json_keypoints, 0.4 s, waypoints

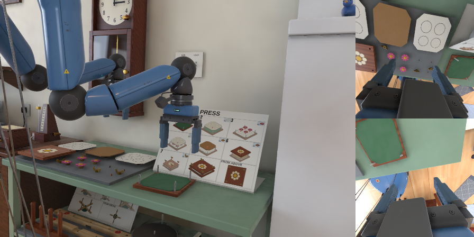R 319 -430 923, 0 0 -100, 0 -100 0, 94. L 531 -4 957, 0 0 -100, 0 -100 0, 94. Base. Camera -423 -821 1105, 87 47 -12, 48 -88 5
{"right": {"points": [318.6, -430.1, 1043.0, 318.7, -373.2, 923.0, 318.7, -487.2, 923.1]}, "left": {"points": [530.7, -3.9, 1077.3, 530.6, -60.8, 957.3, 530.5, 53.2, 957.3]}, "base": [0.0, 0.0, 0.000]}

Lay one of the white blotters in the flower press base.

{"right": {"points": [319.3, -430.0, 984.4, 319.5, -373.1, 864.3, 319.4, -487.1, 864.4]}, "left": {"points": [531.8, -4.2, 1019.3, 531.7, -61.1, 899.2, 531.7, 52.9, 899.3]}, "base": [-0.2, 0.3, 0.000]}
